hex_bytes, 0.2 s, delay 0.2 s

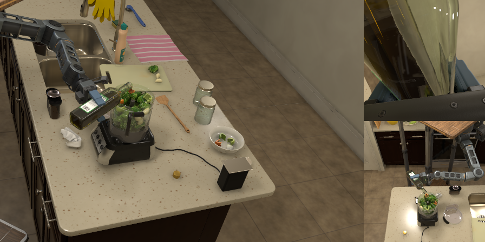R -84 1023 1291, 58 4 -81, -7 -99 -10, 66. Camera 1355, 13 61 78, 98 -21 0

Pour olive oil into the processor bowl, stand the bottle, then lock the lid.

80182C7FB7FB7FF7C8670
